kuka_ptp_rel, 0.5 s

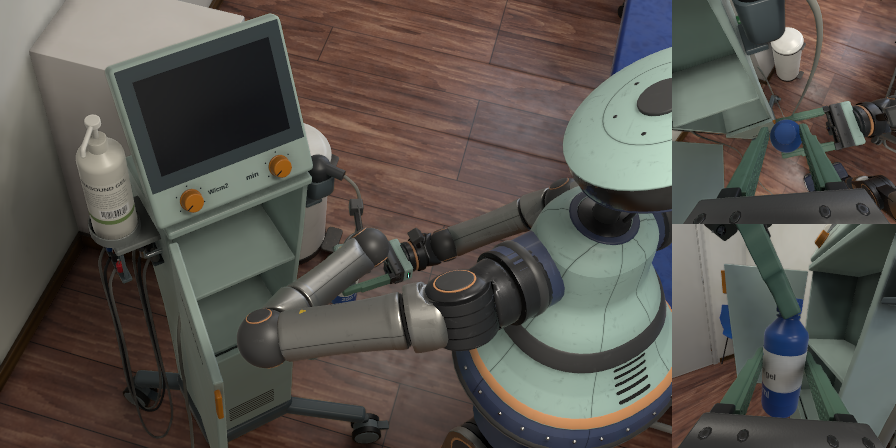R joints 41 -2 -102 36 24 46 -153, 411 184 848, 16 99 -3, 99 -16 -1, 53. L joints 57 59 -90 127 30 -62 -115, 411 182 920, 50 -15 -85, -28 -96 1, 44. Torso joints 449. Camera -436 805 2414, 49 -35 -80, -51 -86 5

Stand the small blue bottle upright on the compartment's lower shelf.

R: GRIP(47.8)
L: PTP_REL {A1 -15.63, A2 4.29, A3 0.40, A4 1.38, A5 -40.30, A6 9.04, A7 19.28}
